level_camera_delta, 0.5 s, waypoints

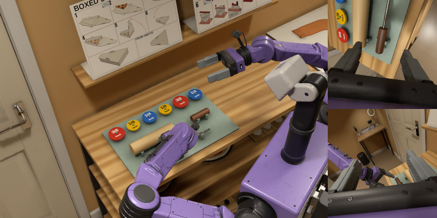R 103 937 1060, -94 16 -31, -28 19 94, 91. L -38 1215 943, -27 87 42, 47 50 -73, 78. Base. Camera 1365, -3 73 69, 100 4 0

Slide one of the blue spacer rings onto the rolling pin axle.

R432608547513503471496 L494518509500500500490 B500500500
